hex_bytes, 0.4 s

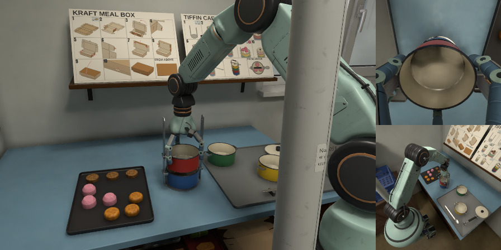R -6 431 810, 2 100 -2, -98 2 21, 113, tips 0 -67 147, 56 30 147, -56 30 147. Base. Camera 545, 1 37 93, 100 -3 0

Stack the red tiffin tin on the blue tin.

8028038128008008004F08008008008008008007F17F8802800800800
